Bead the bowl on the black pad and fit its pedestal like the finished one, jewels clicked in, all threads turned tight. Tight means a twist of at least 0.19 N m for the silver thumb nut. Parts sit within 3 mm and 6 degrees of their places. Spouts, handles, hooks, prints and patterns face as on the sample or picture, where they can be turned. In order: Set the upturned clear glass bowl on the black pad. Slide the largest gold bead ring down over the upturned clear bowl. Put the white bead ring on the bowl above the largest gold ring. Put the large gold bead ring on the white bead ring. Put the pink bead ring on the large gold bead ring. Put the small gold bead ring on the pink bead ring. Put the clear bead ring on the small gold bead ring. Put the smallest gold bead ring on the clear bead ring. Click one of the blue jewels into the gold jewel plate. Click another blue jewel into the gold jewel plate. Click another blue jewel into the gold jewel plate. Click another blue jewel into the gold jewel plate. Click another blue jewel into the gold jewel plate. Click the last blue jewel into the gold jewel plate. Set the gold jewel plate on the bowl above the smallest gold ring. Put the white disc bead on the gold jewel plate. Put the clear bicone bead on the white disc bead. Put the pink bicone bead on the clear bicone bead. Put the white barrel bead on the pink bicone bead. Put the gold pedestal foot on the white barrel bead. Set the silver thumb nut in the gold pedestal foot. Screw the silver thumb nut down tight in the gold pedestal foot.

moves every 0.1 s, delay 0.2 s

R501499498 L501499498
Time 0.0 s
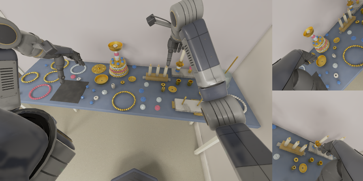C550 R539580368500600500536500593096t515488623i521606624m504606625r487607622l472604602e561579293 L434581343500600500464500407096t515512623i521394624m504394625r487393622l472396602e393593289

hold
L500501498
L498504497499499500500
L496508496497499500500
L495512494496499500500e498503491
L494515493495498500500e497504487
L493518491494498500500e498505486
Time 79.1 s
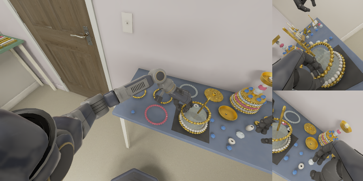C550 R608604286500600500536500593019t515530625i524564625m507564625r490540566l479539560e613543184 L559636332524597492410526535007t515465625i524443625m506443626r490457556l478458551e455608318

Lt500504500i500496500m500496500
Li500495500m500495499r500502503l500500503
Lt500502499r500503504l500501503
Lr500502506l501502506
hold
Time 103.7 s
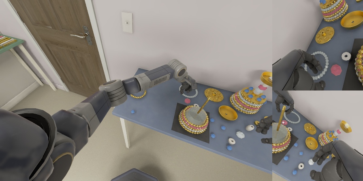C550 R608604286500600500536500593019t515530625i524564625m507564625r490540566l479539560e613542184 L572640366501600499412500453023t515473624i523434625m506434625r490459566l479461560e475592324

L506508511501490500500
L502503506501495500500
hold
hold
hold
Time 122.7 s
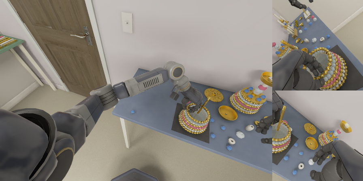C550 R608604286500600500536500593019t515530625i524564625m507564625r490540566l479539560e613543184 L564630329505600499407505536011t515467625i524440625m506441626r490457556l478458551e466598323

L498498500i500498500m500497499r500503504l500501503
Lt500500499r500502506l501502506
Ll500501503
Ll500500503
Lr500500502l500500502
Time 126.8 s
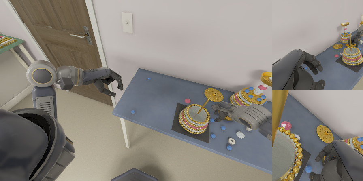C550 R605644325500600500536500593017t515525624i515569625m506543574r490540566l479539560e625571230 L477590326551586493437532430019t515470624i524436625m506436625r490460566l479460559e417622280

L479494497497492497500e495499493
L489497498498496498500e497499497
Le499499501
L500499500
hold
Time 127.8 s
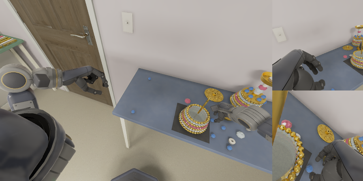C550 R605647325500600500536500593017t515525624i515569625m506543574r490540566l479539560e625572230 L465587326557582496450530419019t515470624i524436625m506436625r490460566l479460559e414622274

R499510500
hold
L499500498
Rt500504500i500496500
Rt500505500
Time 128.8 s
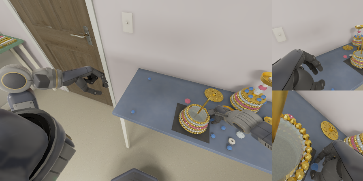C550 R605653325500600500536500593008t515530624i516564626m506543574r490540566l479539560e623577231 L465587326557582496450530419019t515470624i524436625m506436625r490460566l479460559e414622274

Rt501508497i501491497m500500498r500500498l500500498
R500500499t501514495i502485495m500500497r500500497
Rt502517494i503484494m500500497l501500497
R500499499t501516495m500500497r500500497
R500494499m500500497r500500497l501501498
R499488499m500500497r500500497l501500498
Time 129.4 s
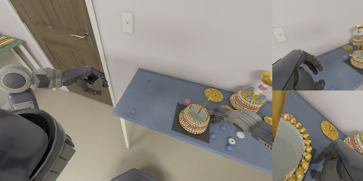C550 R605653325500600500536500593005t515532624i516561625m506544572r490540564l479539558e623577231 L465587326557582496450530419019t515470624i524436625m506436625r490460566l479460559e414622274

R499482499t502516495m500500497r500500497l500500498
R499479499
R500480499m500500497r500500497l500500498
R500484499e502487501
R500491500m500500497r500501498l500501498
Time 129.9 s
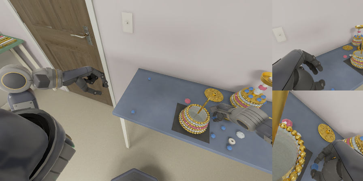C550 R605646325500600500536500593005t515532624i517561625m506544567r490540560l479540554e624573230 L465587326557582496450530419019t515470624i524436625m506436625r490460566l479460559e414622274

hold
R500499499
Rm500501498r499501499l500501499
R500497499
R499486499
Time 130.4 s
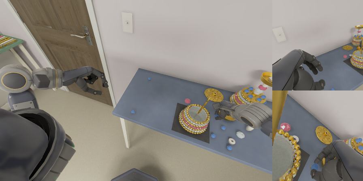C550 R605642325500600500536500593005t515532624i517561625m506544564r491541557l479541552e625570230 L465587326557582496450530419019t515470624i524436625m506436625r490460566l479460559e414622274

R499474499t503516495r500502499
R499471499
R499474499e501484500
R499485499e501487500
R500495499e500496501
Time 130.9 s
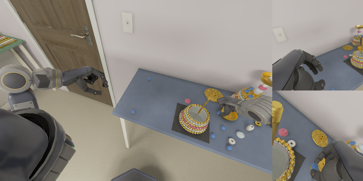C550 R605631325500600500536500593006t516532624i517561625m506545562r490543556l478542551e626565229 L465587326557582496450530419019t515470624i524436625m506436625r490460566l479460559e414622274

Re500500501
hold
B501500500
B508498500
B521497500
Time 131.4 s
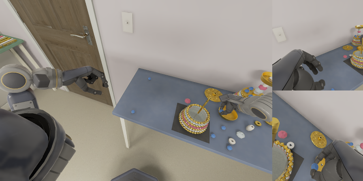C550 R605629325500600500536500593006t516532624i517561625m506545562r490543556l478542551e626561229 L465587326557582496450530419019t515470624i524436625m506436625r490460566l479460559e414622274

B533495500
B537495500
R502503504 B532495500
B519497500
hold
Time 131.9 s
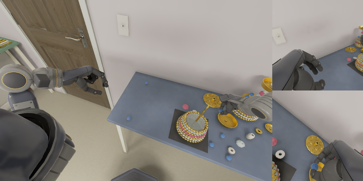C550 R605629325500600500536500593006t516532624i517561625m506545562r490543556l478542551e624561227 L465587326557582496450530419019t515470624i524436625m506436625r490460566l479460559e413622271

hold
hold
hold
hold
hold
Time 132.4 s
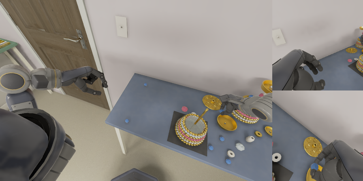C549 R605628326501600501536499593006t516532624i517561625m506545562r490543556l478542551e627561230 L465586326557582497450531419019t515470624i524436625m506436625r490460566l479460559e415622275

hold
hold
hold
hold
R503503510500505500500
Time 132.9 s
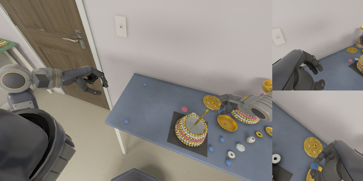C550 R605629325500600500536500593006t516532624i517561625m506545562r490543556l478542551e626561229 L465587326557582496450530419019t515470624i524436625m506436625r490460566l479460559e414622274

R507507521500510500500
R510508529500514500500
R512509533500517500500e490509538
R513510534500518500500e487508540
R513511535501518499500e484508540
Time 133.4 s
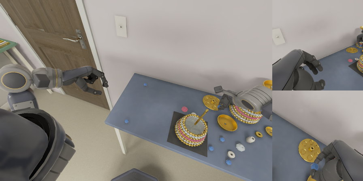C550 R608632335500600500552501586006t516532624i517561625m506545562r490543556l478542551e624565238 L465587326557582496450530419019t515470624i524436625m506436625r490460566l479460559e414622274

R513510536501518499500e480508542
R513510536500518500500
R513510535500518500500
R512510533501517499500
R509513524501513499500
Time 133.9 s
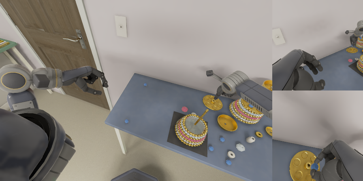C550 R616638356499600499578501563006t516532624i517561625m506545562r490543556l478542551e614569261 L465587326557582496450530419019t515470624i524436625m506436625r490460566l479460559e414622274

R506516515501508499500
R503519506501504499500
R501518501
R500511499500500500500
hold
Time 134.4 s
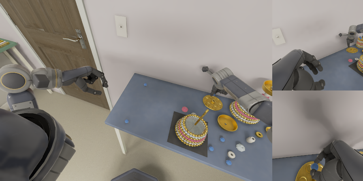C550 R620647365500600500588500548006t516532624i517561625m506545562r490543556l478542551e601576275 L465587325557582496450530419019t515470624i524436625m506436625r490460566l479460559e414622273

R500500499
hold
Rt504520493i502483493
R500503499t504525491i503478491
R500507500t504526490i503477490
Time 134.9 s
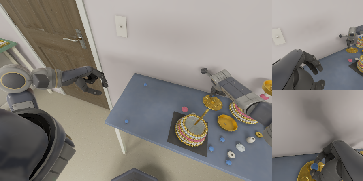C550 R620649366500600500588500548006t516532624i517561625m506545562r490543556l478542551e600577276 L465587325557582496450530419019t515470624i524436625m506436625r490460566l479460559e414622273

R499508500e494502505
R500508499i500476489
R500511498t507524490i493476488
R500514497t512522491
R501516496t516522491i498476489
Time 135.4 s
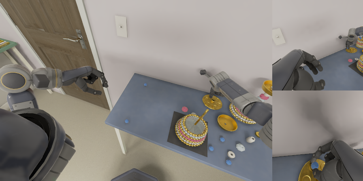C550 R620652367500600501587499548001t510536622i525559625m506545562r490543556l478542551e599578277 L465587326557582496450531419019t515470624i524436625m506436625r490460566l479460559e415622274

Rt509523491
R501507495
R500497496t497515494i502485493
R500492497
R500488498t495495504i497505503m500499512r500497510l501497508
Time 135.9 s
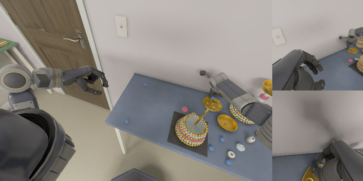C550 R620653366500600500588500548000t520543620i518552622m506545562r490543556l478542551e598579277 L465587326557582496450530419019t515470624i524436625m506436625r490460566l479460559e415622274

Rt495496504i494504503
R500496498t496498503i495502502
Rt499503501i499497501
Rt499504500i500495500
Rt500510497i501491497m500500499
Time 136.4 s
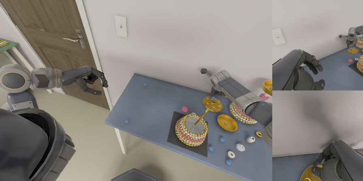C550 R620650366500600500588500548000t516540625i516556626m506544574r490540565l479539559e599577276 L465586325557582496450531419019t515470624i524436625m506436625r490460566l479460559e414622274

Rt501520492i503480491m500500497r500500497l500501498
Rt501511496i502490496l501500497
Rt500504498i500496498m500500497r500500497l501500497
Rm500500497r500500497l501500498
R500496499t500502499i500498499m500500498r500500498
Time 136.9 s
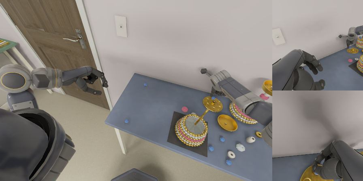C550 R620650366500600500588500548000t516543624i519552626m506544572r490540563l479539557e599577276 L465587325557582496450530419019t515470624i524436625m506436625r490460566l479460559e414622274

R500492499t500493500i499505500m500500501r500500501l500500501
R500488499t500484500i499514500m500500504r500501504
R500488499t500482500i498516500m500500505
R500491499r500500502l500500502
R499495498r500500502
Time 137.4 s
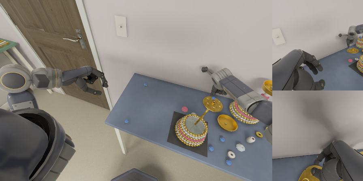C550 R620646366500600500588500548005t515533624i516562625m506544572r490540564l479539557e600576276 L465587325557582496450530419019t515470624i524436625m506436625r490460566l479460559e414622273

Rt500498500l500500502
hold
R501500499
hold
Rt500501500
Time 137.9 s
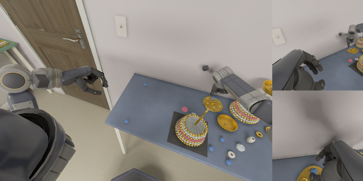C550 R620645366500600500588500548019t515523624i515570626m506544574r490541566l479539559e601575275 L465587325557582496450530419019t515470624i524436625m506436625r490460566l479460559e414622274

R500499497
R502499493
R503501490
R502504491
R502506494
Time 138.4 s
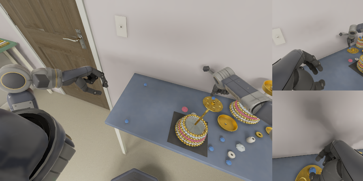C550 R621645364500600500588500548018t515524624i515570626m506544574r490541566l479539559e602575274 L465587325557582496450530419019t515470624i524436625m506436625r490460566l479460559e414622273

R501508497
R500509499
R500509499
R500507499
hold
